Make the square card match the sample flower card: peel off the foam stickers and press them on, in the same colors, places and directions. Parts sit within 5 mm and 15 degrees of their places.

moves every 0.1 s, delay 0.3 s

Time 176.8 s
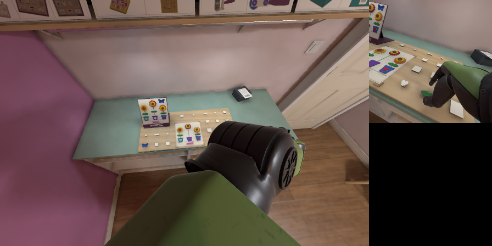C557 R573707354462592499486496599021t515522625i515571626m506544574r490540566e589605291 E454557

hold
hold
R500499500
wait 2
R500500499500500500500
hold
R500501500t500505500i500493500
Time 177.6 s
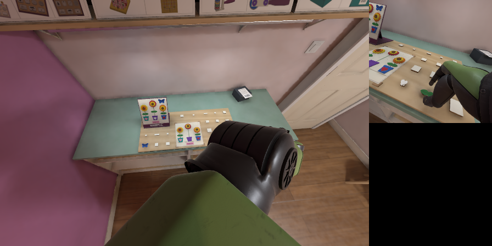C557 R573707353461592499487495599021t515522625i515571626m506544574r490540566e589605291 E454557

R500507500500502499500t500513500i501486500
R499513499500504498500t500513500i501489500
R499510499t500505500i501492499
R499504500500501500500t500502500
R500501500t500504498i501491497
Rt501509497i502488496m500500497r500500497
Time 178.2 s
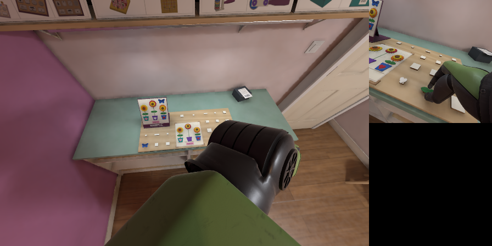C557 R573711353463593501490495599005t515533625i516561626m506544574r490540566e586608290 E454557

Rt501510497i502487496
Rt500512496i502485495m500500497r500500497
Rt500513496i502485495m500500497r500500497
R500499499m500500497
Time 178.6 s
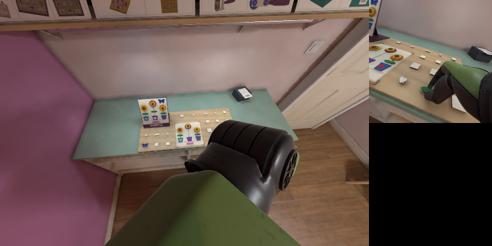C557 R573711353463593501491495599004t515533624i516559626m506544572r490540564e586609290 E454557

R500498499t501512496m500500497r500500497
R500498500500499500500m500500497r500501497
R500498500t501511497m500500497
R500497499m500500497r500501498
